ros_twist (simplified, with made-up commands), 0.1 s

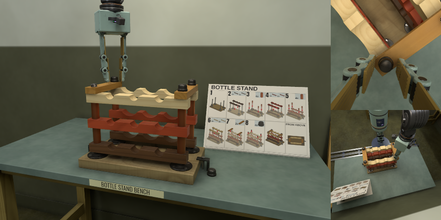R 825 46 319, 0 0 -100, -70 71 0, 46. Base. Camera -90 -447 412, 93 28 -23, 29 -96 0

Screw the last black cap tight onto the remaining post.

twist: {linear: {x: 0.000, y: 0.000, z: 0.040}, angular: {x: 0.00, y: 0.00, z: 0.00}}
gripper: {position: 0.046}
cmd_vel: {linear: {x: 0.000, y: 0.000}, angular: {z: 0.00}}
